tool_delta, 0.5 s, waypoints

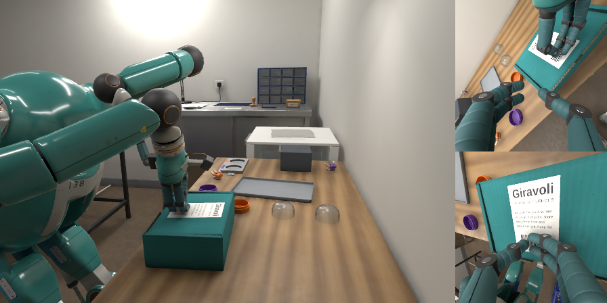R -106 280 655, 5 93 37, -11 38 -92, 0, tips 0 -12 144, 12 3 146, -12 4 146. L -136 213 758, 64 76 -13, -72 53 -45, 21, tips 0 20 145, 12 -19 146, -12 -19 146. Base. Camera 363, 0 24 97, 100 2 0

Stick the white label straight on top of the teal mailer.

R498501508499499501501t500516492i500488494m500487494 L457455484484498462499t500500499i500500500m500500500 B500500500
